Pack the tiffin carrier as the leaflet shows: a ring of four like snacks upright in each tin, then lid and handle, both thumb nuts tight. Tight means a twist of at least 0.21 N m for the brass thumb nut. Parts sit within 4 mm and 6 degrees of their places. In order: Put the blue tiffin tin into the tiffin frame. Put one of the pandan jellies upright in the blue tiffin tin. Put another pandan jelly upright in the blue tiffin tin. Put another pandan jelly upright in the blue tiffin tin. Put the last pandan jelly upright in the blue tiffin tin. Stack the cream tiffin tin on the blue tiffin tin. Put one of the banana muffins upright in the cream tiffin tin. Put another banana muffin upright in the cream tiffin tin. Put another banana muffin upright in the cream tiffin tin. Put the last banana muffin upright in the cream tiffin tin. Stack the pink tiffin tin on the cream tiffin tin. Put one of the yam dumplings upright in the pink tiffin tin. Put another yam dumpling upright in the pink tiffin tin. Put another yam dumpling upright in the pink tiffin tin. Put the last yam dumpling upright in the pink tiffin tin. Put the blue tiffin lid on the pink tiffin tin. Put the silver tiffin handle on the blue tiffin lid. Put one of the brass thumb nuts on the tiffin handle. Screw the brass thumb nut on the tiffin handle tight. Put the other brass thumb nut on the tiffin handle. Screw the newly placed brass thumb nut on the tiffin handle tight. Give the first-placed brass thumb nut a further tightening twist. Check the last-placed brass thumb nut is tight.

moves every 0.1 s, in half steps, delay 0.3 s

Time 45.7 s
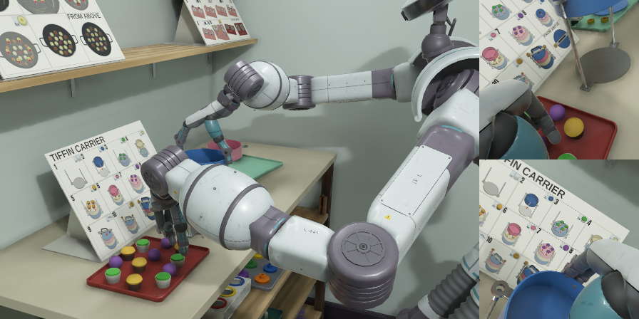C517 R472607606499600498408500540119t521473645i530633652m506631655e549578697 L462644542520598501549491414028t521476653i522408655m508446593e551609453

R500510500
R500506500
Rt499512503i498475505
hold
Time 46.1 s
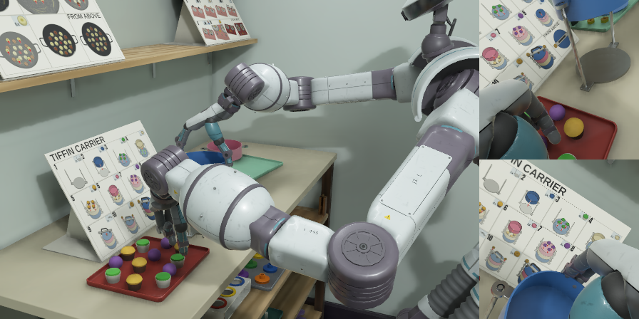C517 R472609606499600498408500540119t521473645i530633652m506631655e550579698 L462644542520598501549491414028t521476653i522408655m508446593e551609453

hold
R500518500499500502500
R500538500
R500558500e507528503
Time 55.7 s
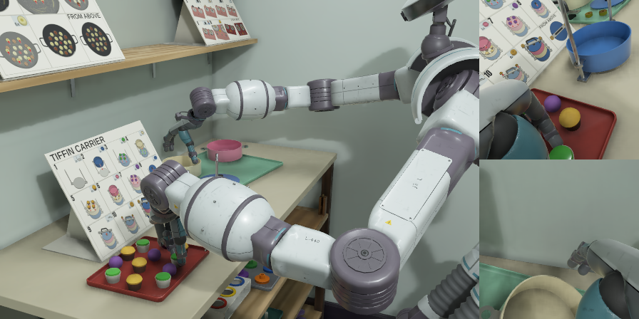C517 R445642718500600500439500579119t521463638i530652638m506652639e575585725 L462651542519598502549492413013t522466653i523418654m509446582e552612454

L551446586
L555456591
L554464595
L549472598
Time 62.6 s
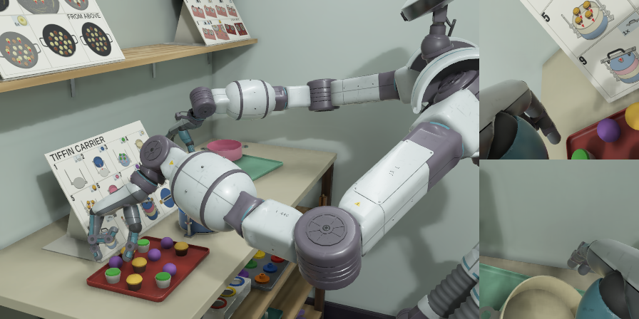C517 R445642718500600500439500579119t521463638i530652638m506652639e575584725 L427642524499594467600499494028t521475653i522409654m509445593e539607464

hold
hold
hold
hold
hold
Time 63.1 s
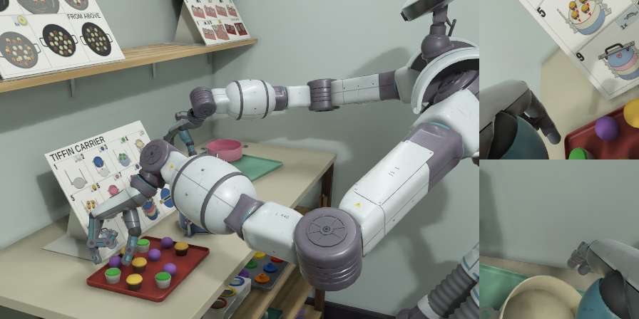C517 R445641718500600500439500579119t521463638i530652638m506652639e575584725 L427644523498594465600500494028t521475653i522409654m509445593e539608464

L499502502
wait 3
L501516498
L500534500500498500500
L500542500
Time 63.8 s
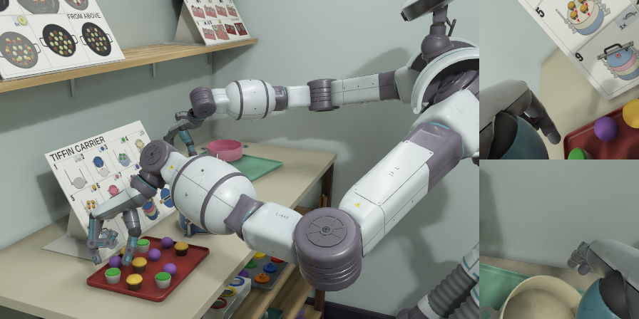C517 R445642718500600500439500579119t521463638i530652638m506652639e575584725 L427644524498594466600500494028t521475653i522409654m509445593e539608465

L498536499
L501522498
hold
L500498500
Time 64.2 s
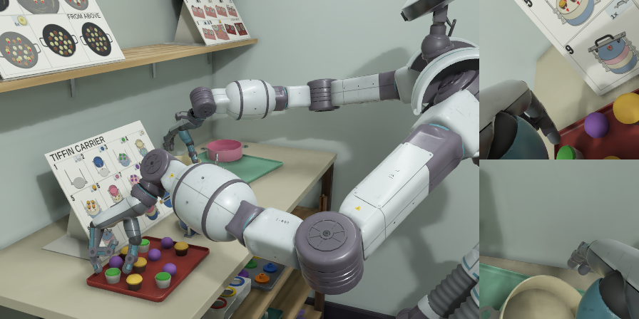C517 R445642718500600500439500579119t521463638i530652638m506652639e575584725 L427651524499594466600499495028t521475653i522409654m509445593e540610465

Lt500498500i500501500
Lt500495500i500504500
hold
Lt500496500i500504500
Lt500497500i501504500
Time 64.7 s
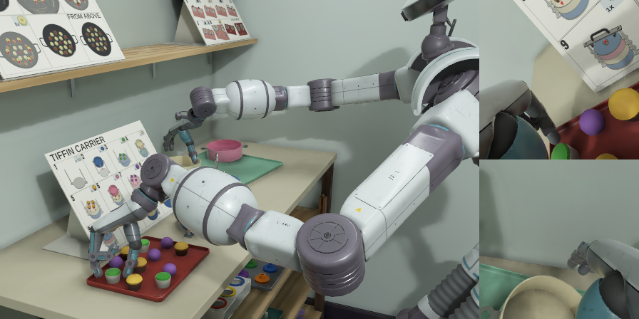C517 R445641718500600500439500579119t521463638i530652638m506652639e575584725 L427652523499594465600500495028t521475653i522409654m509445593e540611465

Lt500497500
Li501504500
Lt500497500i500504500
Lt500499500i500501500
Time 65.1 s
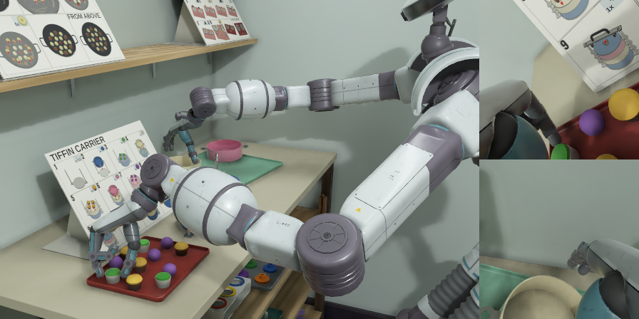C517 R445642718500600500439500579119t521463638i530652638m506652639e575584725 L427653523499594465600500495020t522470653i522413654m509445593e540611465

Lt500496499i500504499m500500497
Lt501492498i501507498m500501496
hold
Lt500492499i501508499m500500496
Lm500500496
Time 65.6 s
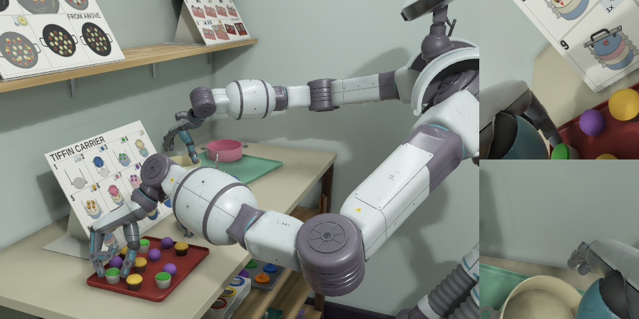C517 R445642718500600500439500579119t521463638i530652638m506652639e575584725 L427652523499594465600500495018t522469653i523416655m509445592e540611465

Lm500500496
Lt501491498i501508498m500500496
Lt501491498i501509498m500500496
L500498500
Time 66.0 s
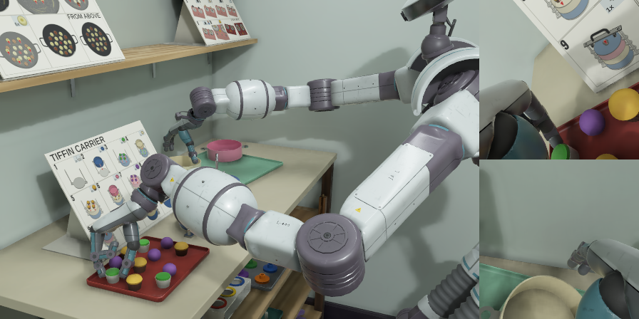C517 R445642718500600500439500579119t521463638i530652638m506652639e575584725 L427653523499594465600500495014t521466653i523418655m509446586e540611465

L500484500m500500496e498488495
L502468505
L513450518
L527442536m500498499
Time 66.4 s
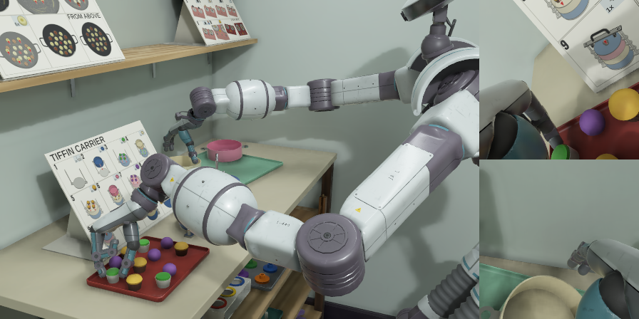C517 R445642718500600500439500579119t521463638i530652638m506652639e575584725 L427652523499594465600500495013t522466653i523419654m509446582e540611465

L534428551500498500500
L541422560501496498500
L545422566501492498500e469486531
L547426569501490498500e464488540
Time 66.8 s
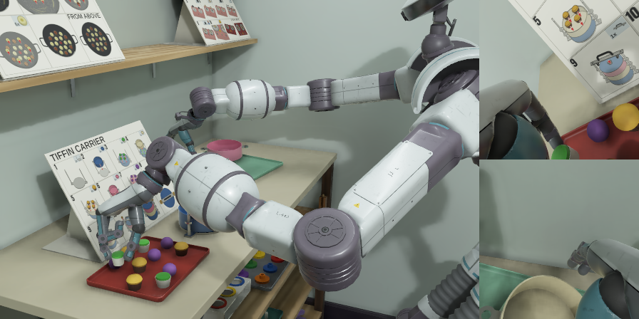C517 R445642718500600500439500579119t521463638i530652638m506652639e575584724 L430641528498594466600500495013t522465653i523420654m509445579e539608465

L549430574499488497500e460490549
L550434577499488497500
L553438580498488499500
L553444580498488499500e460490566
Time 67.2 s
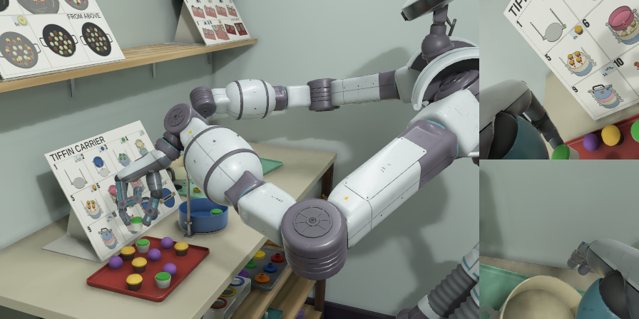C517 R445641718500600500439500579119t521463638i530652638m506652639e575584724 L439627540500594467600500500013t522465653i523420654m509444579e533606471

L546454571499490497500e458462544
L539462562499492497500e455412513
L534470551499492497500e455382496
L536468552501492498500e457368501
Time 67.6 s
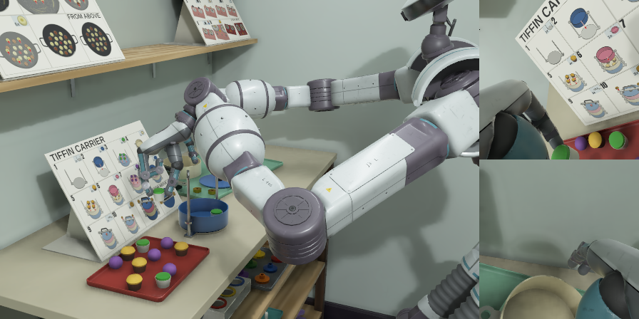C517 R445642718500600500439500579119t521463638i530652638m506652639e575584724 L450614556502594466600501508013t522465653i523420654m509444579e526605482

L542470559501492496500e460372515
L544466566503490499500e463374529
L550470577503490499500e465376547
L555478585501490498500e467380565
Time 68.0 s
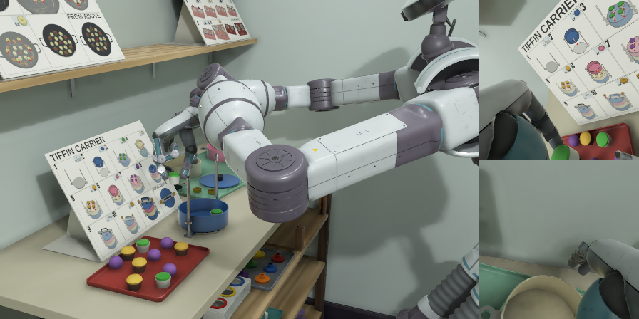C517 R445642718500600500439500579119t521463638i530652638m506652639e575584724 L458608568504594465599500513013t522465653i523420654m509444579e517584484

L556500583501488498500e472400573
L551530575501488498500e479426573
L536566557501488496500e485448563
L521592536501488498500e490456556
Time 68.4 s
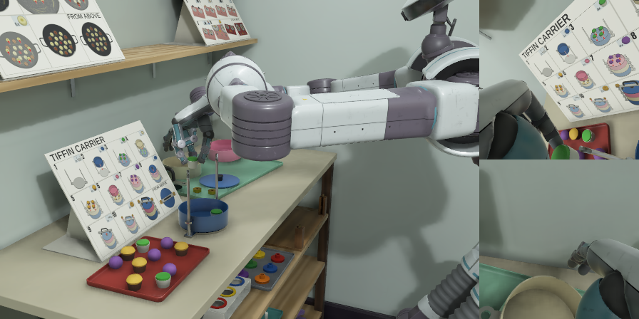C517 R445641718500600500439500579119t521463638i530652638m506652639e575584724 L470602585507594466598501521013t522465653i523420654m509444579e509558494

L511606517503488499500e493468547
L503608508503490499500e495468541
L499608502503492499500e495490537
L498600499502492501500e494520528
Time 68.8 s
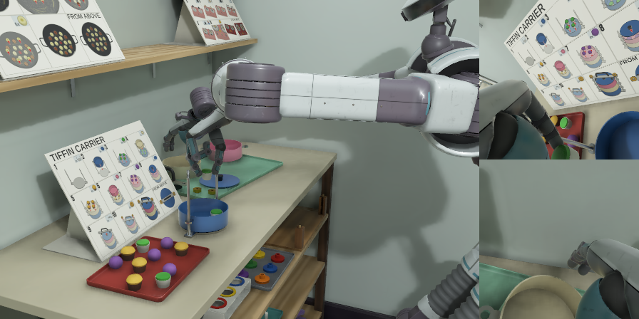C517 R445642718500600500439500579119t521463638i530652638m506652639e575584725 L477614595510594466596500528013t522465653i523420654m509444579e506545508

L500580500e494536515
L500556500e496532509
L500526500
L503508499
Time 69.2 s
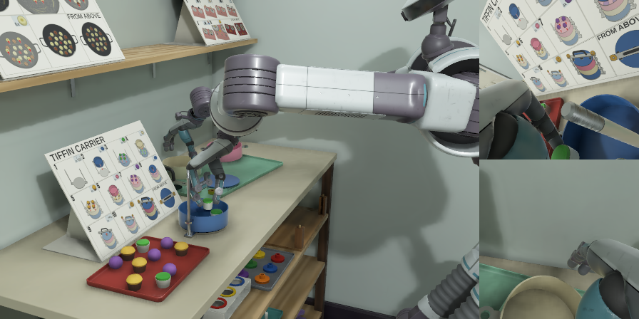C517 R445641718500600500439500579119t521463638i530652638m506652639e575584724 L477636596513594468594500535013t522465653i523420654m509444579e505544516

hold
hold
L497512501
L496526500
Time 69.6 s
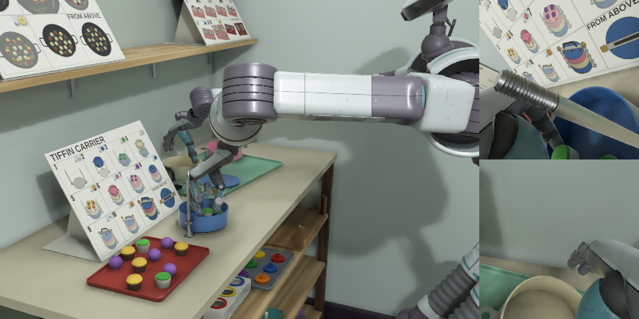C517 R445641718500600500439500579119t521463638i530652638m506652639e575584724 L477644596512594468594500535013t522465653i523420654m509444579e504548517

L498532499
L498526499499498502500t501494499i501505499
L500516500t500498500i500502500
L500506500500500500500t500501500i500499500
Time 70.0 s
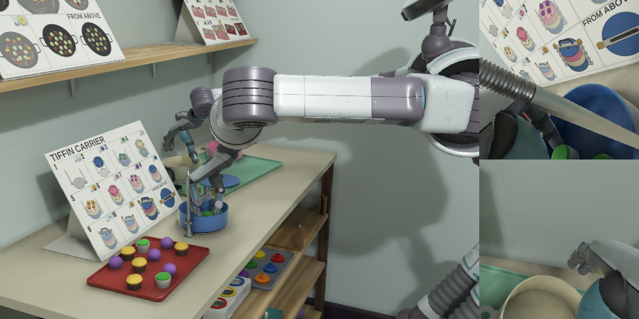C517 R445642718500600500439500579119t521463638i530652638m506652639e575584725 L477647596512594468594500535013t522465653i523420654m509444579e504550517

hold
L501500498t500501500i500499500
Lt500501500
L500500500t500503500i499497500
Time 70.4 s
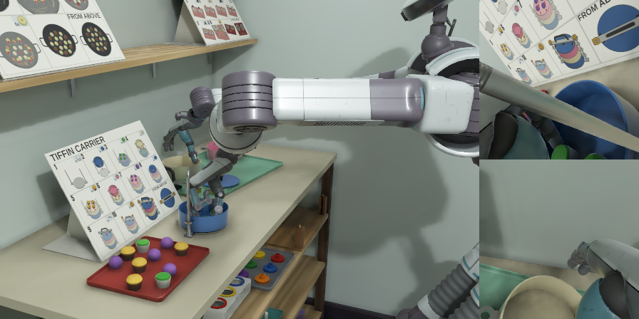C517 R445641718500600500439500579119t521463638i530652638m506652639e575584724 L477650596512594468593500536014t521466653i523419655m509444579e504552518

Lt500506500i499494500m500501504
Lt500506500i499494500m500502508
Lt500504500m500502509
Lt500501500m500501509
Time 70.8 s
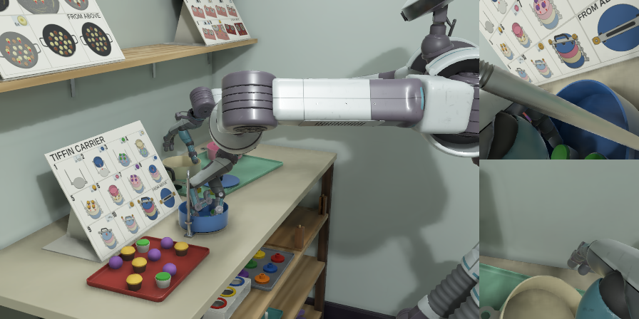C517 R445642718500600500439500579119t521463638i530652638m506652639e575584724 L477650596512594468593500536018t521469653i523416655m509444579e504552518

hold
hold
Lm500499502
hold
